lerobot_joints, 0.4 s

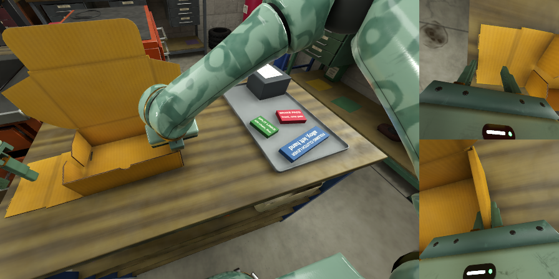R joints 133 8 -121 111 96 -70 123, 531 -5 22, 46 3 -89, 7 -100 0, 9. L joints 112 71 -93 107 130 -108 70, 502 368 38, 0 -7 -100, -1 -100 7, 55. Torso joints 173. Base. Head -16 50. Camera 218 -21 379, 62 -18 -77, -27 -96 0
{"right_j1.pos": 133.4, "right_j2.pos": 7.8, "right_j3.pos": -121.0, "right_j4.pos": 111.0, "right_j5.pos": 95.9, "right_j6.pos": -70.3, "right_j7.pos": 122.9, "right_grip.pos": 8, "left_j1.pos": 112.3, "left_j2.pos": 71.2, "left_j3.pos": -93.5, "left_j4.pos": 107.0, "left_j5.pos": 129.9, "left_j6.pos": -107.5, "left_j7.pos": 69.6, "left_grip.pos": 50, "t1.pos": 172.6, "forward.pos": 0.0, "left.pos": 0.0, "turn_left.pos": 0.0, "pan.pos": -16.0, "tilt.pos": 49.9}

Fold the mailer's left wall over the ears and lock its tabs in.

{"right_j1.pos": 132.9, "right_j2.pos": 6.8, "right_j3.pos": -122.0, "right_j4.pos": 111.4, "right_j5.pos": 92.6, "right_j6.pos": -70.3, "right_j7.pos": 126.7, "right_grip.pos": 6, "left_j1.pos": 108.6, "left_j2.pos": 71.2, "left_j3.pos": -94.1, "left_j4.pos": 106.4, "left_j5.pos": 125.6, "left_j6.pos": -102.2, "left_j7.pos": 71.1, "left_grip.pos": 50, "t1.pos": 172.1, "forward.pos": 0.0, "left.pos": 0.0, "turn_left.pos": 0.0, "pan.pos": -15.8, "tilt.pos": 50.0}
